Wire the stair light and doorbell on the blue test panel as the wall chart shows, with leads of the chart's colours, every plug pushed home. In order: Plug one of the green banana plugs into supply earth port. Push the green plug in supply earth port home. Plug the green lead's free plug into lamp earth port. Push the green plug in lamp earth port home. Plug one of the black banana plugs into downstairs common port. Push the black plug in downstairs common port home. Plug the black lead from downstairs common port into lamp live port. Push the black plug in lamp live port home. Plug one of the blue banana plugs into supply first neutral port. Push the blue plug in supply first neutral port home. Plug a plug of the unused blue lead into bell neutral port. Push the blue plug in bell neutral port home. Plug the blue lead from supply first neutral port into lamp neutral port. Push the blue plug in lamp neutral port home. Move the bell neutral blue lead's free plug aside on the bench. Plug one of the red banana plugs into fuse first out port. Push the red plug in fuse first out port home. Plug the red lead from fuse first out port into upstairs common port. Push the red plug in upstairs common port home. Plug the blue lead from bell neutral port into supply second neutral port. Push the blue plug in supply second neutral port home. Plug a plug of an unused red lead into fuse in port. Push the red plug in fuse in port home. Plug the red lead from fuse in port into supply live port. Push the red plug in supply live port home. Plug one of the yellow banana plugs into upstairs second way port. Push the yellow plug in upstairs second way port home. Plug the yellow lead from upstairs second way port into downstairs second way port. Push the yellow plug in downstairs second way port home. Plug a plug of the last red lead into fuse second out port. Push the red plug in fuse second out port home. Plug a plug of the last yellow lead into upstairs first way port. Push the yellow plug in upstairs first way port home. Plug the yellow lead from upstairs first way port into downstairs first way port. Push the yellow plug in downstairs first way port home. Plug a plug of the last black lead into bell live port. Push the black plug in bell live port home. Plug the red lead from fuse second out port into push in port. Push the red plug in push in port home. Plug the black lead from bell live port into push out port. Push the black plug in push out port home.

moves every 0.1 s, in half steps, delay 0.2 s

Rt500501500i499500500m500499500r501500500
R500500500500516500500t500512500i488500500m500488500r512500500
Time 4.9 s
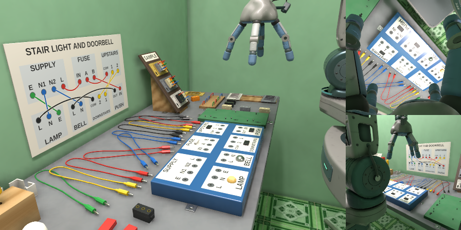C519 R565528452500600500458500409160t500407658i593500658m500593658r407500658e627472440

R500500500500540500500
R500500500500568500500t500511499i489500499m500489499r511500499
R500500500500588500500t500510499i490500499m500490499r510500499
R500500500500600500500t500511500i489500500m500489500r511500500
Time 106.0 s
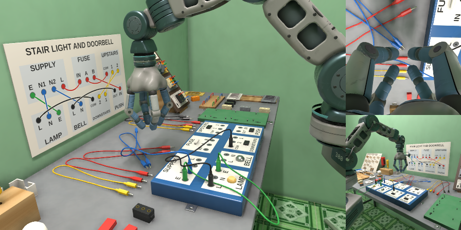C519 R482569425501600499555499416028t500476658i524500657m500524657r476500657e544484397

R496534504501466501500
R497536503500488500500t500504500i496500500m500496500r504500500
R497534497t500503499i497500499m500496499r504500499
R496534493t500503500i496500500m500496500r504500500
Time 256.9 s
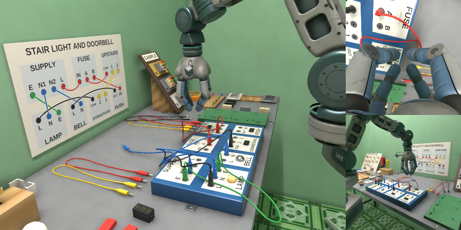C519 R508566452502600509435494575023t500479658i521500658m500521658r479500658e558475402

R404514497510456501500
R404516497510458504500
R404516497509458505500t500501499i498500499m500498499r502500499
R405516498509456505500t500501500i499500500m500499500r501500500e453542505
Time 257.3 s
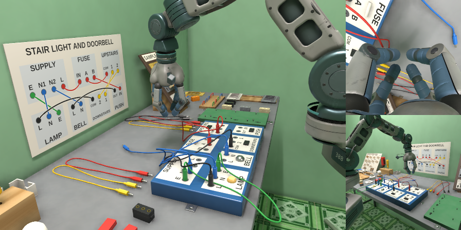C519 R490568451498599515416490554023t500479658i521500658m500521658r479500658e547482404

R405520498509458505500
R407526496507466504500
R412532499504476504500
R431542500502486504500
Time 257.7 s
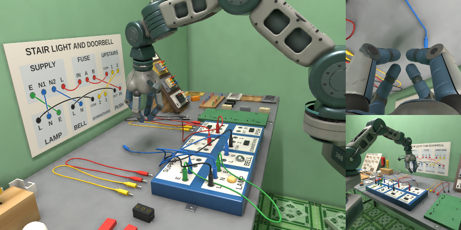C519 R468573450490598519404485523021t500480658i520500658m500520658r480500657e536492406

R453548500
R477544501
R493536502
R501518501
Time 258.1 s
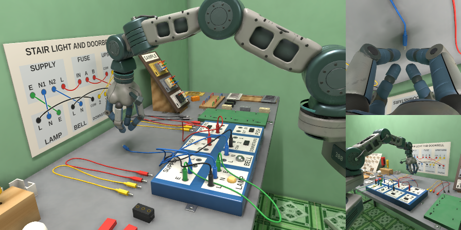C519 R457581450487597519403484517021t500480658i520500658m500520658r480500658e529503409

R501506501501500501500
R500500500
hold
R500500500
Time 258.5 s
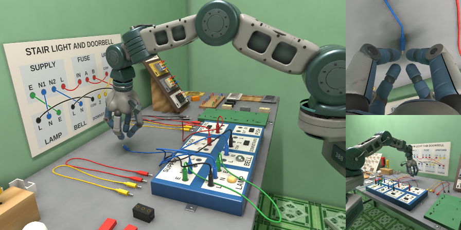C519 R457585451487597520403483517021t500480658i520500658m500520658r480500658e528503409

R501512501
R502524504500498500500
R502530504500496500500
R500530503500494500500
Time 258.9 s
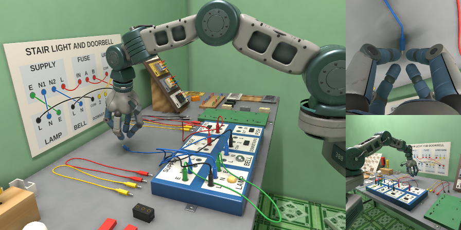C519 R457587451487597520403483516021t500480658i520500658m500520658r480500658e528504409

R500528503
R500528503500496500500
R499522501
R499514501
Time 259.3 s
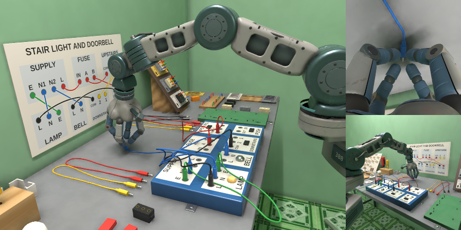C519 R457593451486597520402483514021t500480658i520500658m500520658r480500658e527506410

R499506501
hold
hold
Rt500505500i494500500m500494500r505500500
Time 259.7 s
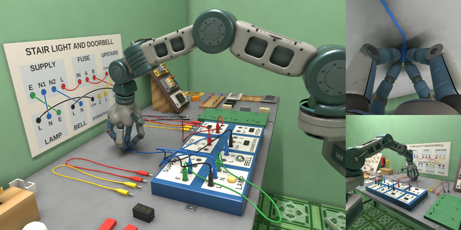C519 R457595452486597519402483513021t500480658i520500658m500520658r480500658e527508411

hold
Rt500505500i494500500m500494500r505500500
Rt500506500i494500500m500494500r505500500
Rt500506500i494500500m500494500r505500500
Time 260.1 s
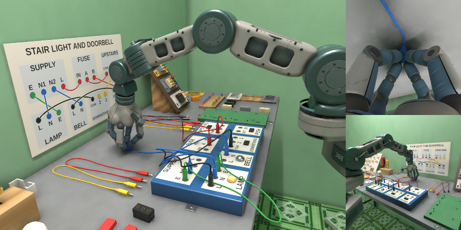C519 R457595452486597519402483513011t500484658i515500658m500515658r484500658e527508411

Rt500506500i494500500m500494500r505500500
Rt500503499i492500499m500494499r506500500
Rt500502498i496500498r506500499
Rt500506497i492500496m500493497r505500497
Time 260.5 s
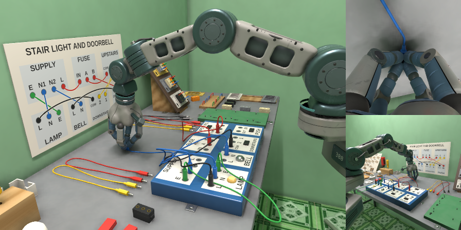C519 R457595451486597519402483513005t500487659i512500660m500511659r488500659e527507411

Rt500511495i485500492m500487493r511500493
Rt500515493i479500488m500480488r518500489
Rt500517491i477500486m500479486r519500488
Rm500480487
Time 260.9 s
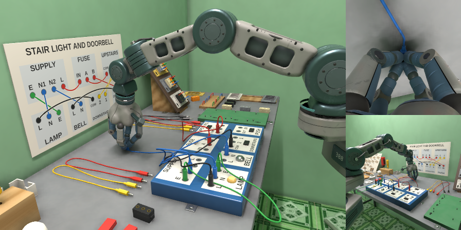C519 R457595452486597519402483513002t500487659i512500660m500509658r490500658e527507411

hold
hold
R500490500t500522488i469500480m500473482r525500483
R501476499499502501500t500523486i466500477m500471479r528500480
R504456496496506504500t500524485i466500476m500470478
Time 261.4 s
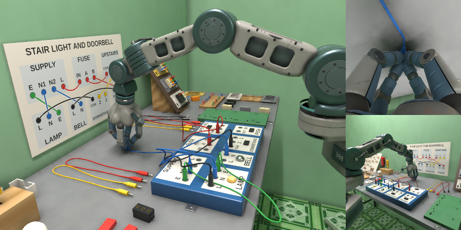C519 R457595452486597519402483513002t500488659i513500660m500508658r490500657e527507411

R510440490493512507500r528500480
R517424483487522510500
R523414473482528513500
R529412470479530516500
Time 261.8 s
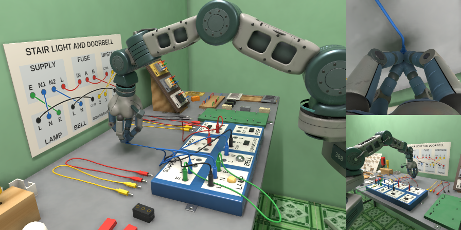C519 R458583449483597516405479522001t500488659i513500660m500508658r490500657e532498409

R533414465478530515500
R537418461476530513500
R539418460475530512500
R540418461475530512500
